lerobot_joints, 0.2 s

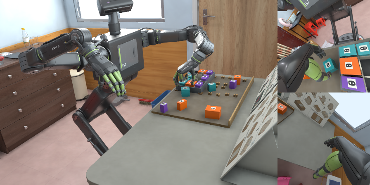R joints 35 106 -9 111 102 -74 18, 377 -442 251, 0 0 -100, 100 0 0, 96, tips 15 -12 123, 21 106 124, 4 106 125, -13 107 122, -28 104 102. L joints 93 27 -91 84 129 -91 -90, 412 67 81, 0 1 -100, 85 53 0, 56, tips 15 -11 124, 24 -82 125, 7 -82 125, -10 -39 64, -22 -39 58. Torso joints 343. Camera 1075 -1122 658, -58 70 -41, 79 60 -10
{"right_j1.pos": 35.4, "right_j2.pos": 106.1, "right_j3.pos": -9.2, "right_j4.pos": 110.9, "right_j5.pos": 101.7, "right_j6.pos": -74.5, "right_j7.pos": 18.2, "right_grip.pos": 100, "right_thumb_x.pos": 14.9, "right_thumb_y.pos": -12.0, "right_thumb_z.pos": 123.1, "right_index_x.pos": 21.1, "right_index_y.pos": 105.6, "right_index_z.pos": 124.2, "right_middle_x.pos": 3.9, "right_middle_y.pos": 106.3, "right_middle_z.pos": 125.3, "right_ring_x.pos": -12.5, "right_ring_y.pos": 106.7, "right_ring_z.pos": 121.6, "right_little_x.pos": -28.2, "right_little_y.pos": 104.4, "right_little_z.pos": 102.2, "left_j1.pos": 92.7, "left_j2.pos": 27.1, "left_j3.pos": -91.2, "left_j4.pos": 84.2, "left_j5.pos": 129.1, "left_j6.pos": -90.8, "left_j7.pos": -90.3, "left_grip.pos": 58, "left_thumb_x.pos": 15.0, "left_thumb_y.pos": -11.2, "left_thumb_z.pos": 123.9, "left_index_x.pos": 24.0, "left_index_y.pos": -81.9, "left_index_z.pos": 125.1, "left_middle_x.pos": 6.6, "left_middle_y.pos": -82.1, "left_middle_z.pos": 125.0, "left_ring_x.pos": -9.8, "left_ring_y.pos": -39.4, "left_ring_z.pos": 63.8, "left_little_x.pos": -21.6, "left_little_y.pos": -38.7, "left_little_z.pos": 58.5, "t1.pos": 343.4}

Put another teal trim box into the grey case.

{"right_j1.pos": 34.3, "right_j2.pos": 106.8, "right_j3.pos": -8.2, "right_j4.pos": 110.4, "right_j5.pos": 102.5, "right_j6.pos": -74.2, "right_j7.pos": 17.8, "right_grip.pos": 100, "right_thumb_x.pos": 14.9, "right_thumb_y.pos": -12.0, "right_thumb_z.pos": 123.1, "right_index_x.pos": 21.1, "right_index_y.pos": 105.6, "right_index_z.pos": 124.3, "right_middle_x.pos": 3.9, "right_middle_y.pos": 106.3, "right_middle_z.pos": 125.3, "right_ring_x.pos": -12.6, "right_ring_y.pos": 106.7, "right_ring_z.pos": 121.6, "right_little_x.pos": -28.2, "right_little_y.pos": 104.3, "right_little_z.pos": 102.2, "left_j1.pos": 94.1, "left_j2.pos": 27.1, "left_j3.pos": -92.8, "left_j4.pos": 84.4, "left_j5.pos": 130.3, "left_j6.pos": -89.8, "left_j7.pos": -91.0, "left_grip.pos": 58, "left_thumb_x.pos": 15.1, "left_thumb_y.pos": -11.0, "left_thumb_z.pos": 123.9, "left_index_x.pos": 24.0, "left_index_y.pos": -82.1, "left_index_z.pos": 125.1, "left_middle_x.pos": 6.6, "left_middle_y.pos": -82.2, "left_middle_z.pos": 125.0, "left_ring_x.pos": -9.7, "left_ring_y.pos": -39.1, "left_ring_z.pos": 65.3, "left_little_x.pos": -20.8, "left_little_y.pos": -38.6, "left_little_z.pos": 59.2, "t1.pos": 339.5}
